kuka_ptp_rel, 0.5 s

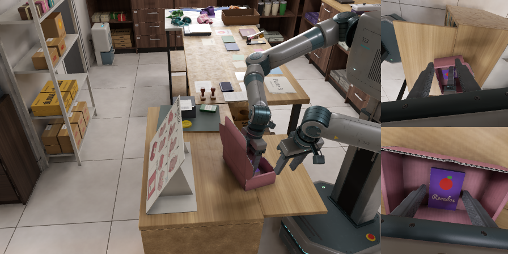R joints 71 10 -90 77 65 -80 68, 669 19 24, 13 0 -99, -2 100 -1, 87. L joints 83 47 -83 93 98 -80 -46, 649 237 201, 0 -31 -95, 100 -1 0, 50. Torso joints 819. Base. Camera 1200 866 938, -26 -77 -58, -94 33 -1

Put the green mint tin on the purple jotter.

R: PTP_REL {A1 5.38, A2 7.75, A3 3.32, A4 13.68, A5 4.44, A6 -6.89, A7 5.28}
L: PTP_REL {A1 -0.02, A2 -0.09, A3 -0.03, A4 -0.06, A5 -0.04, A6 0.01, A7 0.02}
